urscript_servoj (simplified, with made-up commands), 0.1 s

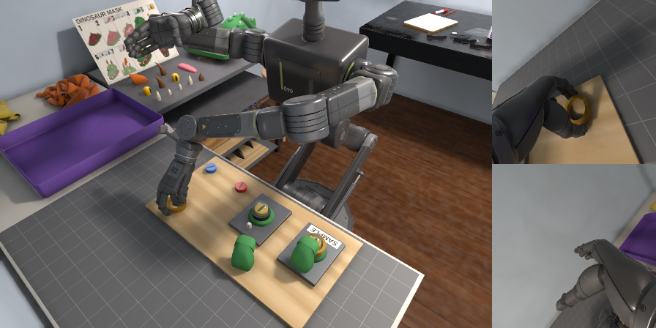R joints 111 52 -61 132 -141 88 -25, 511 -155 435, 77 63 -10, 63 -77 -1, 96, tips 15 -12 123, 21 106 124, 4 106 125, -13 107 122, -28 104 102. L joints 109 -1 -112 74 67 -70 94, 602 -68 26, -1 0 -100, -99 -17 1, 61, tips 15 -8 125, 24 -84 126, 6 -84 125, -10 -40 66, -21 -39 60. Torso joints 177. Base. Camera 934 515 733, -55 -50 -67, -66 75 -2
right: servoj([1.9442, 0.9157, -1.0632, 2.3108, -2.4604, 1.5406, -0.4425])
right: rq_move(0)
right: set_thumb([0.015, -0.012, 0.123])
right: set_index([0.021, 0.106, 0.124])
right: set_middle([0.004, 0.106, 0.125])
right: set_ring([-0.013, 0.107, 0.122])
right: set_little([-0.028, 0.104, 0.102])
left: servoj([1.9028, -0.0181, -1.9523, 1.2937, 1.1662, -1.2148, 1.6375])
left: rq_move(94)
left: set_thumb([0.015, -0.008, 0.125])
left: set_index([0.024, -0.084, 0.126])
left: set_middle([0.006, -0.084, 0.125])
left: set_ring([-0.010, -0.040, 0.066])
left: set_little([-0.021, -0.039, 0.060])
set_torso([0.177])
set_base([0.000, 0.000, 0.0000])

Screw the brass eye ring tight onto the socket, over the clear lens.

left: rq_move(148)
left: set_thumb([0.015, -0.017, 0.125])
left: set_index([0.023, -0.079, 0.126])
left: set_middle([0.007, -0.079, 0.125])
left: set_little([-0.021, -0.039, 0.059])
